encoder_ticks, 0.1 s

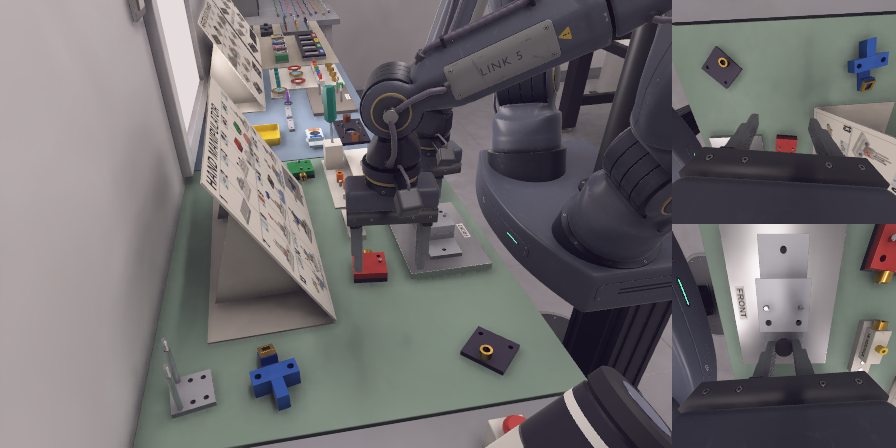R joints -50 37 -16 119 -11 38 130, 328 -11 819, 0 0 -100, 100 9 0, 24. L joints 8 22 13 98 -28 64 -80, 458 243 907, 0 0 -100, 99 -12 0, 72. Torso joints 430. Base. Camera 587 753 1323, -10 -82 -56, -99 14 -4
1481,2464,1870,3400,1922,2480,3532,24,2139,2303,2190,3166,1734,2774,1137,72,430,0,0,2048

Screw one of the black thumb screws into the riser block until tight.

1412,2477,1785,3398,2005,2477,3761,0,2139,2303,2190,3166,1734,2774,1137,72,430,0,0,2048
